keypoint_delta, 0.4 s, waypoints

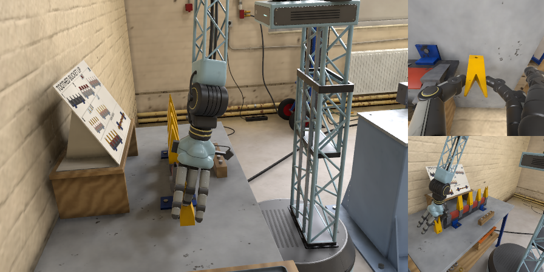R -73 526 878, -26 97 -2, 7 0 -100, 35, tips 0 -31 175, 30 108 169, 0 28 178, -30 107 171. Camera 660, -2 37 93, 100 4 0

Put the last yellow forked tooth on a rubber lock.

R493407529500501484501501514t500526489i500486507m500460481r500496503
